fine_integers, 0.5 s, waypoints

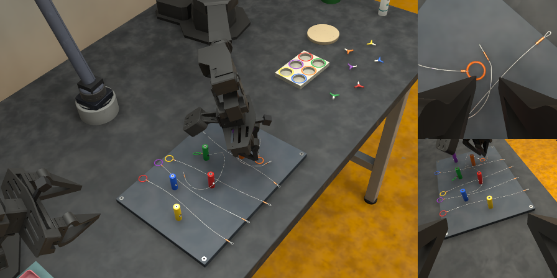R 306 -329 193, 30 76 -58, 91 -40 -6, 66. L 432 18 37, 23 11 -97, 45 -89 1, 19. Camera 759 -598 819, -40 56 -72, 85 52 -7
30617,-32920,19284,-20282,-12745,-9883,6600,43239,1796,3683,-29786,-7147,-3915,1851

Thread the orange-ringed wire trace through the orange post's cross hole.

30613,-32925,19283,-20281,-12740,-9909,6600,45244,2355,1663,-27842,-15233,-1515,1025
